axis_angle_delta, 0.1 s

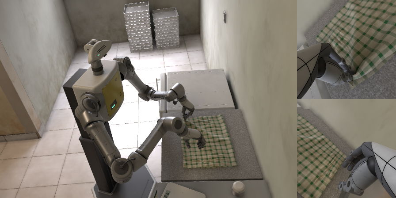R 641 -113 201, 0 0 -100, 89 46 0, 38, tips 14 24 134, 25 78 135, 6 78 135, -11 78 131. L 491 277 35, -27 -3 -96, -96 -9 27, 0, tips 17 -44 135, 27 -54 136, 5 -52 136, -11 -51 131. Camera 874 -1116 1367, -33 71 -62, 93 34 -11

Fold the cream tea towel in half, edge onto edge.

right position: 0.0 0.0 0.0; gripper: 3.8; thumb: 0.0 0.0 0.0; index: 0.0 0.0 0.0; middle: 0.0 0.0 0.0; ring: 0.0 0.0 0.0
left position: 0.1 0.1 -0.3; rotation: -0.03 1.00 -0.01 2.3; thumb: 0.5 -3.4 -1.7; index: -0.7 1.9 -0.9; middle: 0.1 1.0 -0.6; ring: 0.0 0.0 0.0
